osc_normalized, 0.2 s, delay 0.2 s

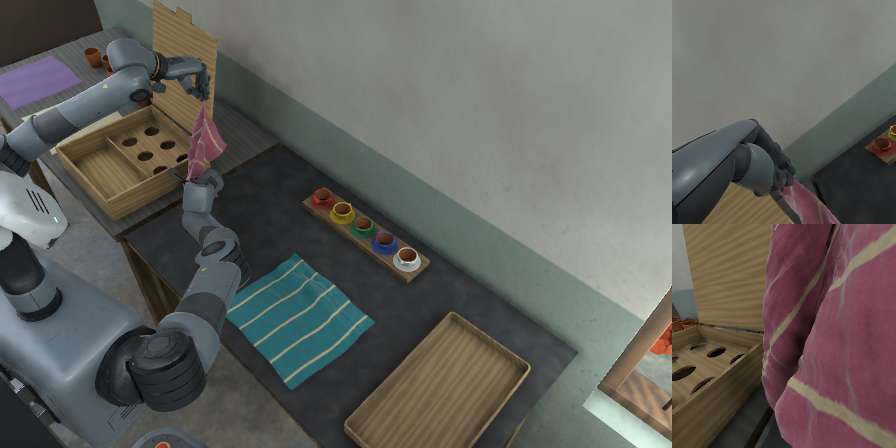R 664 300 839, 6 68 -73, 100 -7 2, 0, tips 5 52 118, 23 36 119, 6 60 129, -13 52 121. L 701 237 1154, 29 -7 -96, -93 24 -29, 0, tips 14 -40 124, 23 -47 124, 6 -48 125, -13 -47 121. Base. Camera -131 -662 1945, 58 36 -73, 53 -85 0

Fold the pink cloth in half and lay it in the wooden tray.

[-0.015, 0.016, 0.002, -0.003, -0.009, 0.013, 1.00, -0.002, -0.006, 0.003, 0.000, 0.000, 0.000, 0.000, 0.000, 0.000, -0.001, 0.008, 0.002, 0.000, 0.000, 0.000, 0.000, 0.000, 0.000, 1.00, 0.000, 0.000, 0.000, 0.000, 0.000, 0.000, 0.000, 0.000, 0.000, 0.000, 0.000, 0.000, 0.000, 0.000, -0.002]
